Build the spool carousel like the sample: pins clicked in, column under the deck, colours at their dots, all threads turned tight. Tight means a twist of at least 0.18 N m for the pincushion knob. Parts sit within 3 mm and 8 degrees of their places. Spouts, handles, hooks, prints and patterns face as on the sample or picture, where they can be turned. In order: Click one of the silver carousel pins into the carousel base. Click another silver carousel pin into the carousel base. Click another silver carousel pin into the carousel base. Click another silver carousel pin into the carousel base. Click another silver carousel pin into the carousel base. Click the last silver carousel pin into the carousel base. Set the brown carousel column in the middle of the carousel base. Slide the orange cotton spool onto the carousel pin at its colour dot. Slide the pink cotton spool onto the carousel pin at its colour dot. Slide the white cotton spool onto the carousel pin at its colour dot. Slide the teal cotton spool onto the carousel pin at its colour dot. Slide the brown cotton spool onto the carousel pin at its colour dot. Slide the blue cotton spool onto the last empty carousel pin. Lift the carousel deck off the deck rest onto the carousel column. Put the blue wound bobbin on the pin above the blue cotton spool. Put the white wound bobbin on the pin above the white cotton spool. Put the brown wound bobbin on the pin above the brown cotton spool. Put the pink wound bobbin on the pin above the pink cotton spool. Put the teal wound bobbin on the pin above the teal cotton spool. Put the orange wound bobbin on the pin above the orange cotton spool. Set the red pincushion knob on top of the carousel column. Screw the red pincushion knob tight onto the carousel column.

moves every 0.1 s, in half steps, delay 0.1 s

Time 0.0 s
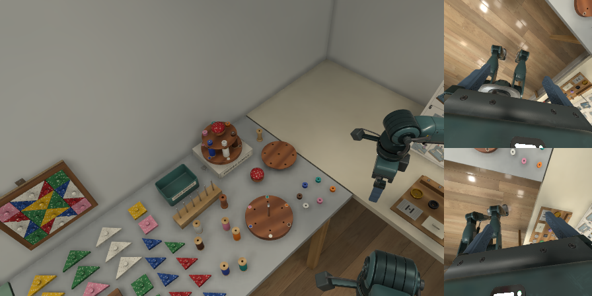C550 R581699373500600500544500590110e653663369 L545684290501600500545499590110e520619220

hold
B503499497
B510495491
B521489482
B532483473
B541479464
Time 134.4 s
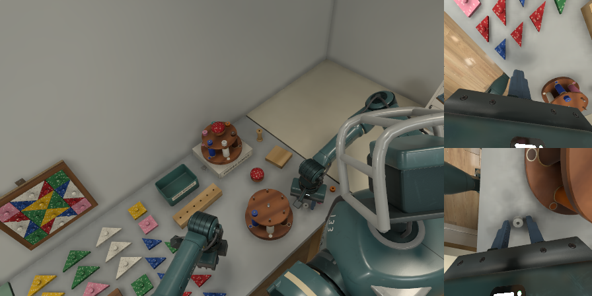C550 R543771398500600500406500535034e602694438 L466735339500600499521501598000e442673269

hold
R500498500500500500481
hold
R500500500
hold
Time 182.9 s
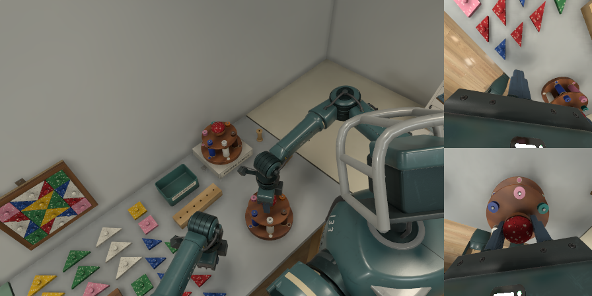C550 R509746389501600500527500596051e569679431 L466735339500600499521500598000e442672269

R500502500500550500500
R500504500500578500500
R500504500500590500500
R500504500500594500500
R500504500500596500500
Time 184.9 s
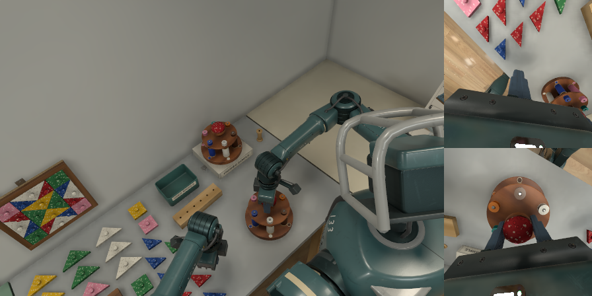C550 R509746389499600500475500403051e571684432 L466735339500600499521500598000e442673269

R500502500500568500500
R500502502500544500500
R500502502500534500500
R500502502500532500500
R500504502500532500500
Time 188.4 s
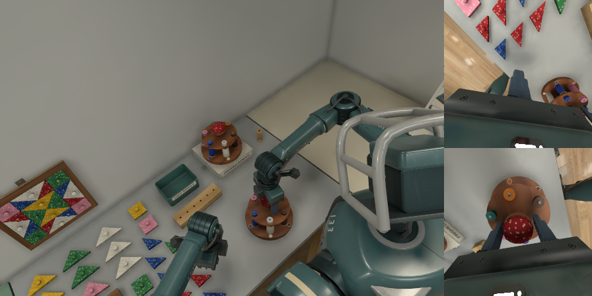C550 R509746389499600500552500414061e571685432 L466735339500600499521501598000e442672269

R500500500500390500500
R500500500500390500500
R500500500500390498500
R500500500500390500500
R500500500500390500500
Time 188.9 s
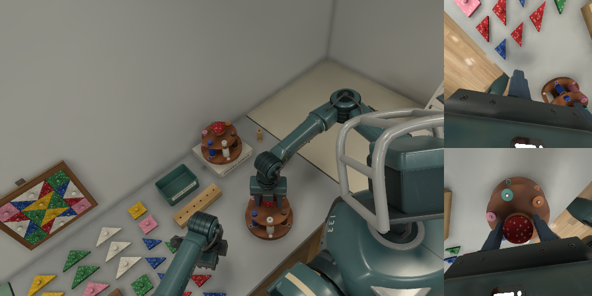C550 R509746389500600499600500498061e570682432 L466735339500600499521501598000e442673268

R502500500500390500500
R500500500500390500500
R500500500500392500500
R500500500500400500500
R500500500500416500500
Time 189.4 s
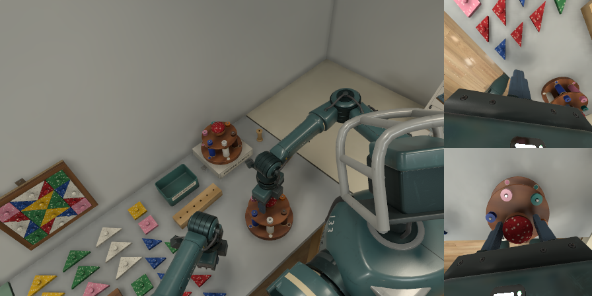C550 R509746389500600499556500583061e570682432 L466735339500600499521500598000e442673268

R500500500500450500500
hold
hold
R500500500502500500485
hold
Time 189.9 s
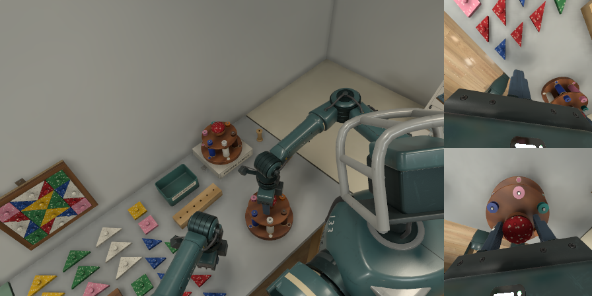C550 R509746389500600499529500596061e570682431 L466735339500600499521501598000e442673268

hold
hold
hold
R500500500500502500493
R500500500500502500504
hold
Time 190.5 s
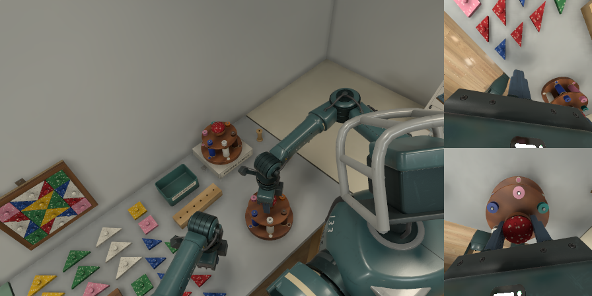C550 R509746389501600500529500596051e570681431 L466735339500600499521501598000e442673268

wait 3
R500500500500518500500
R500502500500550500500
R500504500500576500500
R500504500500588500500
R500504500500594500500
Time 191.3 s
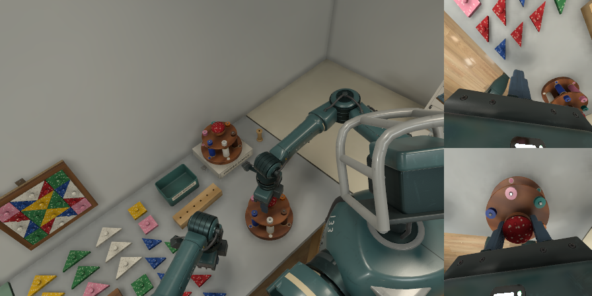C550 R509746389501600500557500582051e570682431 L466735339500600499521500598000e442673269

R500504500500596500500
R500504500500596502500
R500504500500594502500
R500504500500594500500
R500504500500596500500
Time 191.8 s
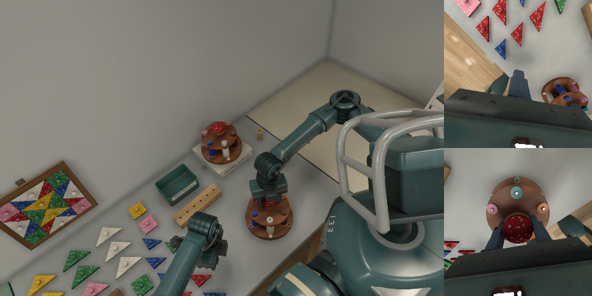C550 R509747389500600500600500510051e570683431 L466735339500600499521500598000e442673268

R500502500500596502500
R500502500500596502500
R500504500500594502500
R500504500500596502500
R500502500500596502500
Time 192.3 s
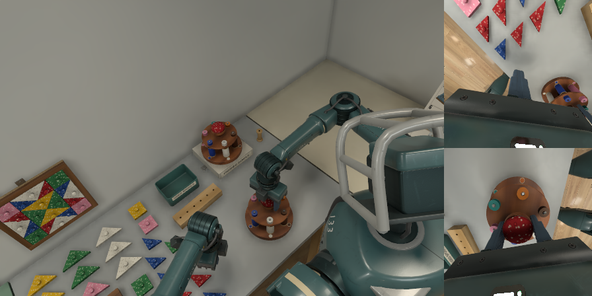C550 R509747389500600500571500430051e570685431 L466735339500600499521500598000e442673268

R500502500500596500500
R500502502500596500500
R500504502500594500500
R500502500500594500500
R500502500500596500500
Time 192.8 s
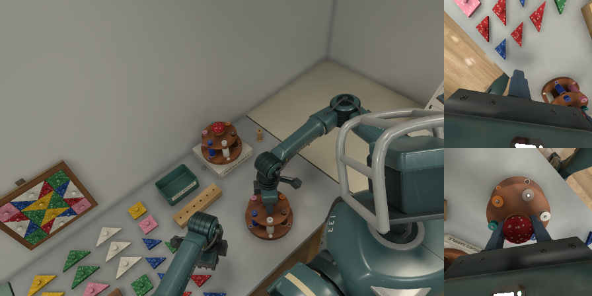C550 R509747389500600500500500400051e571687432 L466735339500600500521500598000e442673268

R500504500500596500500
R500502500500596500500
R500502500500596500500
R500504500500596500500
R500502500500594500500
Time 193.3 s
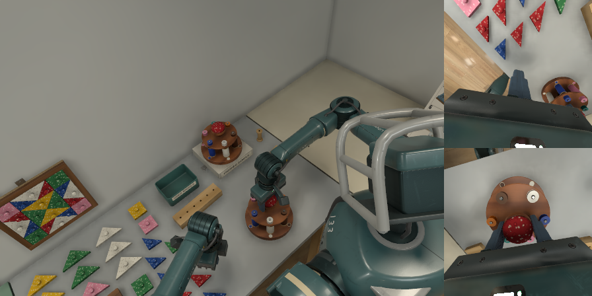C550 R509747389500600500418500443051e571690431 L466735339500600499521500598000e442673268

R500502500500596500500
R500502500500596500500
R500504500500594500500
R500504500500588500500
R500502500500574500500
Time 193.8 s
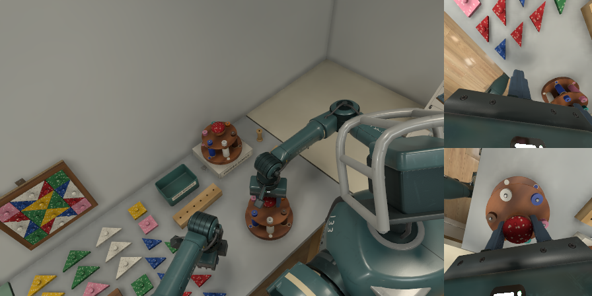C550 R509747389500600500403500525051e571693431 L466735339500600499521500598000e442673268

R500502500500542500500
R500502500500514500500
hold
hold
R500502500500500500510
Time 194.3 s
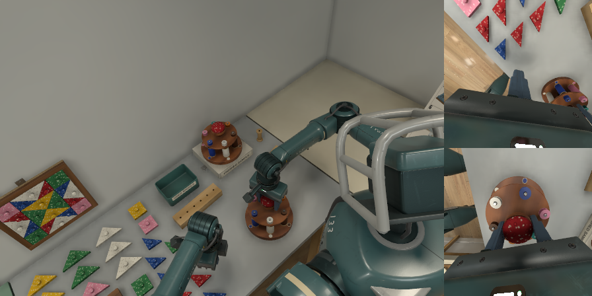C550 R509747389500600500418500557051e571694431 L466735339500600499521500598000e442673268

R500502500500494500500
R500500500500466500500
R500498500500434500500
R500498500500408500500
R500500500500396500500
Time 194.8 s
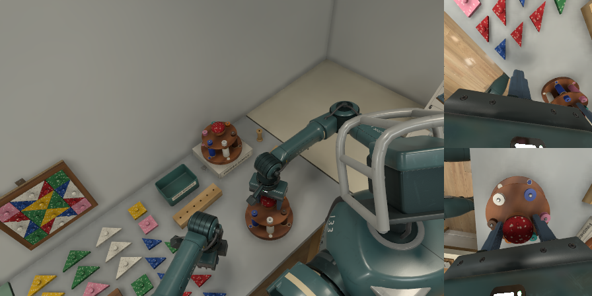C550 R509747389500600500410500543061e571693431 L466735339500600499521501598000e442673269

R500500500500392500500
R500500500500390500500
R500500500500390500500
R500500500500392500500
R500500500500390500500
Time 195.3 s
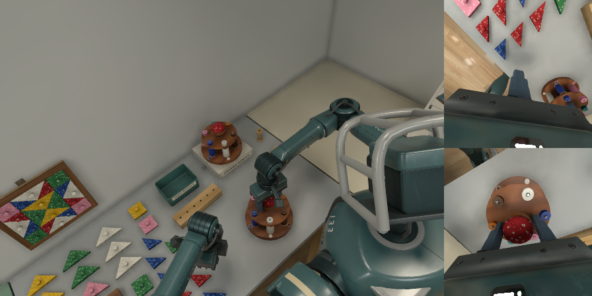C550 R509747389500600500418500443061e571691431 L466735339500600499521500598000e442673268

R500500500500390500500e498482500
R498500500500390500500
R498500500500392500500
R500500500500390500500
R500498500500390500500
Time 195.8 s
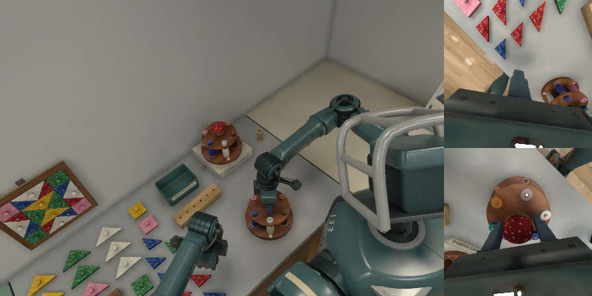C550 R509747389500600500504500400061e571687431 L466735339500600500521500598000e442672269

R502500500500390500500
R500500500500390500500
R500500500500390500500
R500500500500392500500
R500500500500392500500
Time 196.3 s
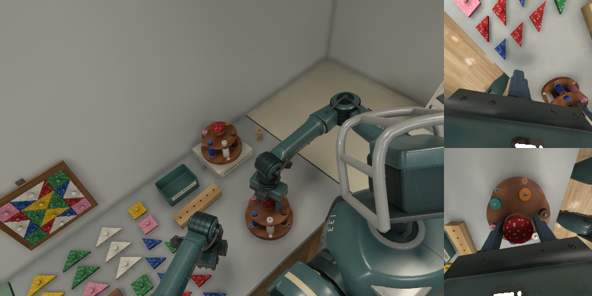C550 R509747389500600500587500450061e571685432 L466735339500600499521501598000e442672269

R500500500500390500500
R500500500500390498500
R500500500500390498500
R500500500500392500500
R500500500500394500500
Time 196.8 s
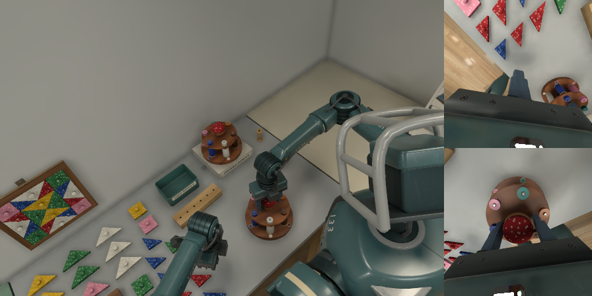C550 R509747389501600499589500546061e570684431 L466735339500600499521500598000e442672269

R500500500500402500500
R500500500500416500500
R500500500500450500500
hold
hold
